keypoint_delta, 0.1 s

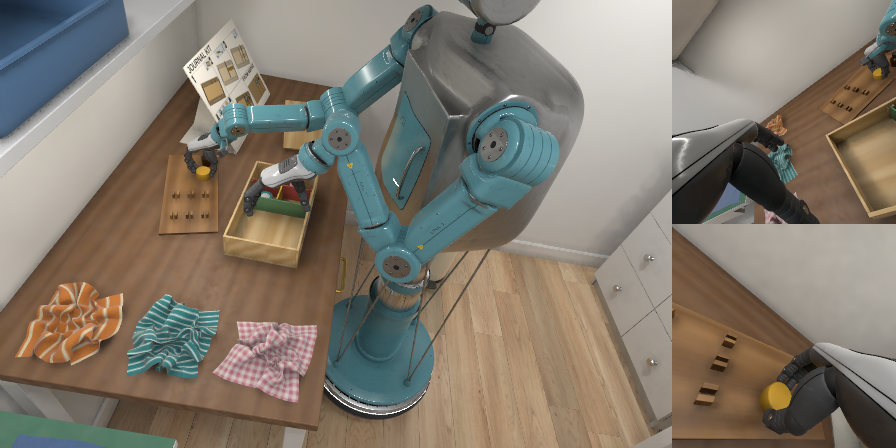R -282 818 1000, 0 100 0, -96 0 28, 39, tips 15 20 124, 21 74 126, 4 74 125. L -34 608 652, 1 100 0, 99 -1 15, 96, tips 15 12 123, 21 -106 124, 4 -106 125. Base. Camera 853, 10 70 71, 99 -14 0

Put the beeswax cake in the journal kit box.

R500500500482500505518500495t500509499i500492499m500495499
